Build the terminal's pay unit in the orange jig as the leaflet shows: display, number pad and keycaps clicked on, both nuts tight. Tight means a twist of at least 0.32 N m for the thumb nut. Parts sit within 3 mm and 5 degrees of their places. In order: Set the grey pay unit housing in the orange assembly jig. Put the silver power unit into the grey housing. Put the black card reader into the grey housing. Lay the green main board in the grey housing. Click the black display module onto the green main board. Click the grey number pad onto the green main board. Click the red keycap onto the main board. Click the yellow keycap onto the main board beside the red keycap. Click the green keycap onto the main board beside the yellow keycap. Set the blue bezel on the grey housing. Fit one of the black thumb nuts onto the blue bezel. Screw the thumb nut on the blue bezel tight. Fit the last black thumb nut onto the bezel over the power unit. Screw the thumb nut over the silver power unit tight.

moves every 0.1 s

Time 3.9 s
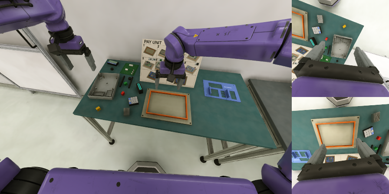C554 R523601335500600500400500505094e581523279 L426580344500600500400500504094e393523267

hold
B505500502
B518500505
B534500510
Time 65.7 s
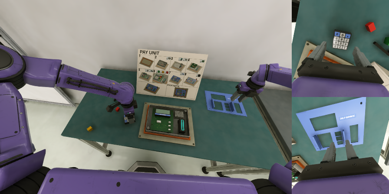C554 R637641344499600499598501480033e612549273 L474647320500600500473500596085e411542297

R512519507
R504514503
hold
hold
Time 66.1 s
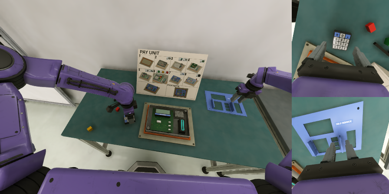C554 R640646345500600500598500480033e613554275 L474648320500600500473500596085e411542297

hold
hold
hold
L501506500500500499494
L501512501500500499489e501510505
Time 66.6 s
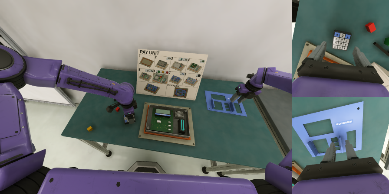C554 R640646345500600500598500480033e613554275 L474648320500600500473500596083e411542297

L501518501
L501521501
L500520500
L500518499
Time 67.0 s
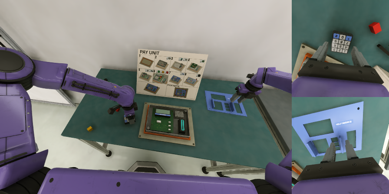C554 R640646345500600500598500480033e613554275 L474654320500600500473500596074e412546299

L500512499500501500500
L500507500500501500497
hold
L500501500500500500460
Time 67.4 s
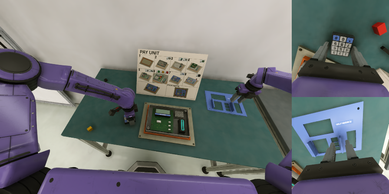C554 R640646345500600500598500480033e613554275 L474657320500600500474500596071e413547300

L500500500500500500460
L500499500500500500490
L500499500500500500490
L500499500500500500490
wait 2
L500490500
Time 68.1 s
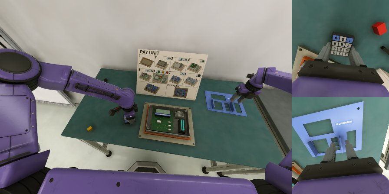C554 R640646345500600500598500480033e613554275 L474657320500600500474500596057e413547300

L500479500e493491493
L501463500500499500500e489482488
L504452498500497500500e490476484
L515451495500487500500e504472487
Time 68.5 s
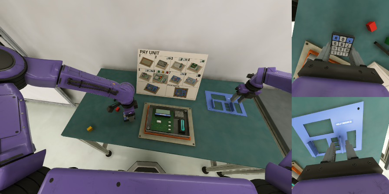C554 R640646345500600500598500480033e613554275 L475646320500600500472500596057e411543297

L529459492499477500500
L541474490499467500500
L549487489499462500500
L552495488500459500500
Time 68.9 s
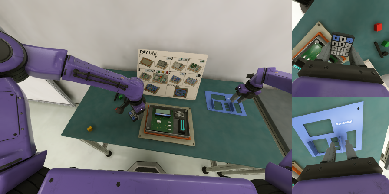C554 R640646345500600500598500480033e613554275 L487637317500600500441500580057e420534295

L552498488500459500500e557487498
L552499487500458500500e556490496
L552500487500458499500
L551502488500459499500
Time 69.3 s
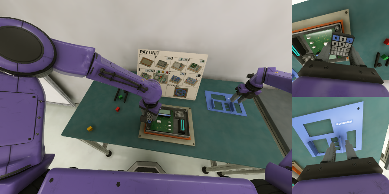C554 R640646345500600500598500480033e613554275 L504637313500600500411500545057e439530294

L547506489500463499500
L536512492500472499500
L523517494500482499500
L511517497
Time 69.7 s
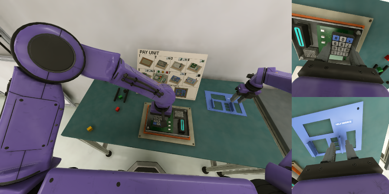C554 R640646346500600500598500480033e612554275 L515641311500600500401500516057e454530292

L503513499500496500500
L500508500
hold
hold
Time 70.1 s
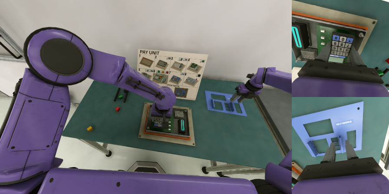C554 R640646345500600500598500480033e613554275 L516644311500600500401500514057e457532292

L500500500
hold
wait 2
L500501499
L500504499
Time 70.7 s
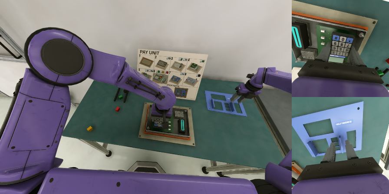C554 R640646345500600500598500480033e613554275 L516644311500600500401500514057e457532292

L500507499
L500510499
L500511500e502507504
L500512500501500499500e502507504
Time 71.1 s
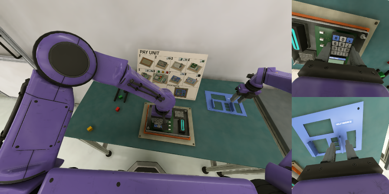C554 R640646345500600500598500480033e613554275 L516647310500600500401500514057e458533293

L500512500
L499513500
L499512500500500500500
L500511500
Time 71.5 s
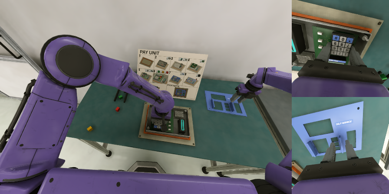C554 R640646346500600500598500480033e613554276 L516650311500600500401500514057e459535294

L500511500
L500510500
L500504500
L500498500
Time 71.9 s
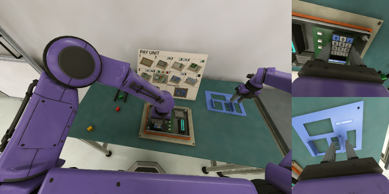C554 R640646346500600500598500480033e613554276 L516650311500600500401500514057e459536294

L500497500
hold
hold
hold
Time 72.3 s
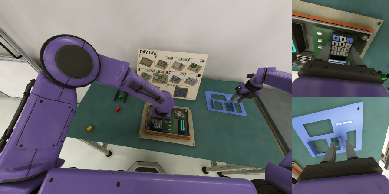C554 R640646345500600500598500480033e613554275 L516650310500600500401500514057e459535293

hold
hold
L500500500
L500502500
hold
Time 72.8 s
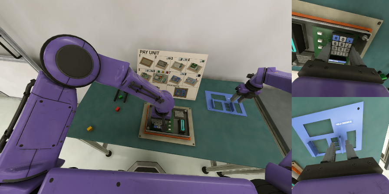C554 R640646345500600500598500480033e613554275 L516650310500600500401500514057e459535293

L500501500500500500510
hold
hold
hold
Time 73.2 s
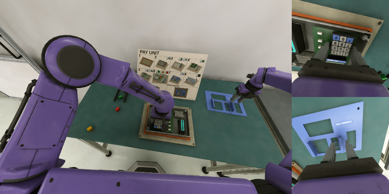C554 R640646345500600500598500480033e613554275 L516650311500600500401500514067e459535293

hold
hold
L499489499
L497478500500499500497
L485467505500493500500
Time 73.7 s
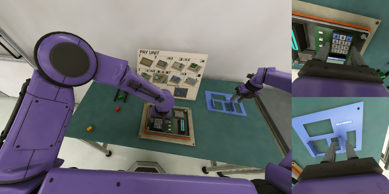C554 R640646345500600500598500480033e612554275 L515646311500600500401500514064e458534293

L472465510500485500500e469475491
L457473516500477500500
L447485519499472500497
L442495522499469500500
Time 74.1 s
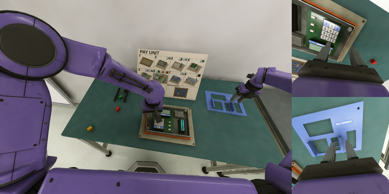C554 R640646346500600500598500480033e613554275 L502638316501600500401501489061e448526290

L441499523499467500500e469488494
L440500523500467500500e470490494
L440500522500467500495e470492494
L439500522500467500500e472493494
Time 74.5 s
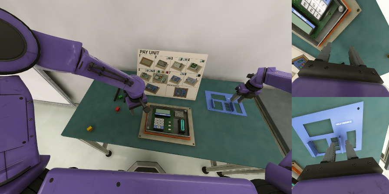C554 R640646345500600500598500480033e612554275 L483638323501600500411501454056e438522288

L439500522500467501500e474495495
L439500523500467501500e475496495
L440502523499468501496
L441507523499469500500
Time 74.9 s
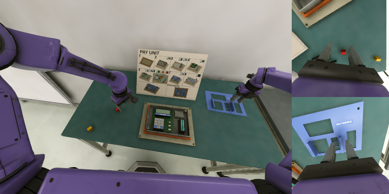C554 R640646345500600500598500480033e613554275 L464639330501600500433500425052e429521286

L445513521500471500500
L458520516500477500500
L474524509500486501500
L488521504500493501500
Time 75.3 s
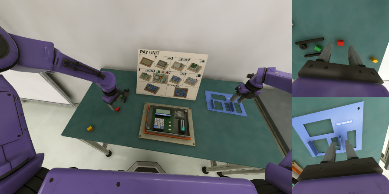C554 R640646345500600500598500480033e613554275 L451645335501600500453500412052e425524288

L496515502
L499508501
L500504500
hold
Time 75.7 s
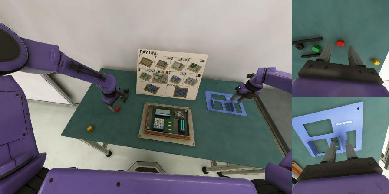C554 R640646345500600500598500480033e613554275 L450648335500600500454500411052e426526290

hold
hold
L501508500500499500490
L501517499500498500486
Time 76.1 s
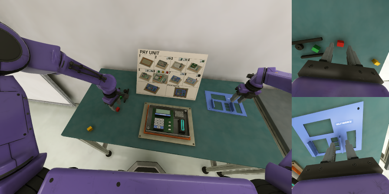C554 R640646346500600500598500480033e613554275 L451649335500600500455500411038e426526291

L500524499
L500525500e505515512
L500518500e502511509
Le500506505
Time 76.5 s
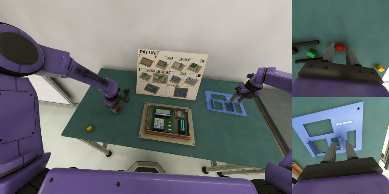C554 R640646345500600500598500480033e613554275 L451656335500600500456500410038e428531294

hold
L500500500501500500462
L500500500
hold
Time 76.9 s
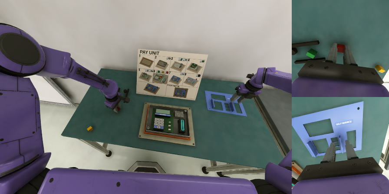C554 R640646346500600500598500480033e613554275 L451656335500600500456500410023e428531295

hold
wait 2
L499490500
L500478500
L501460499
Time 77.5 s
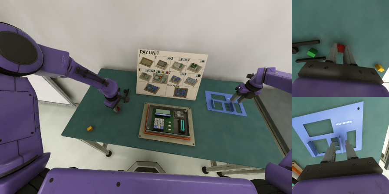C554 R640646345500600500598500480033e613554275 L451654335500600501456501410023e428529293

L505448498499502500500
L517450494499508500500e493475475
L532460489499515500500e501482481
L545476486500520500500e511490490
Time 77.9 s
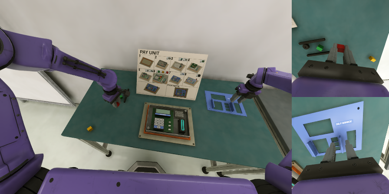C554 R640646346500600500598500480033e613554276 L455639334500600500450500413023e426521286

L552488484500523500500e519496498
L555496483500524500500e522500503
L556499483500525500500e524503505
L556500483500525500500e524505506
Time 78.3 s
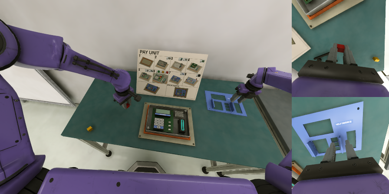C554 R640646345500600500598500480033e612554275 L472636329500600500429500429023e433520286

L555500483500525500500
L555500483500525500500
L556500483500525499500
L556500482500525499500
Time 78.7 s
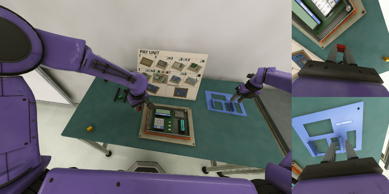C554 R640646345500600500598500480033e613554275 L490636324499600500413500451023e442522287

L556499483500524499500
L555499482500524500500e527513506
L555499483500524500500
L555500482500525500500
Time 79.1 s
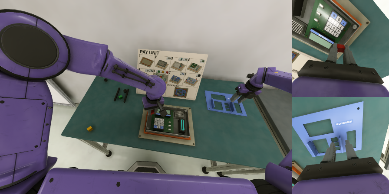C554 R640646346500600500598500480033e613554275 L507636318499600500403499477023e451526289

L555500483500525499500
L554502483500524499500
L551504484500522499500e529522504
L540511487500517499500e522524508
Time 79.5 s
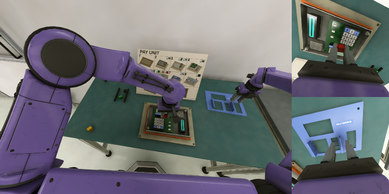C554 R640646346500600500598500480033e612554275 L525636313500600500400500503023e461531290

L526517491500512499500e513526512
L513517496e505522512
L505514499e501516510
Le499509506
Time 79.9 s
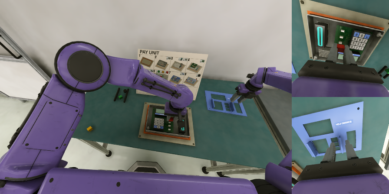C554 R640646345500600500598500480033e612554275 L531641311500600500401500514023e464539293

L500503500500500500500
hold
hold
hold
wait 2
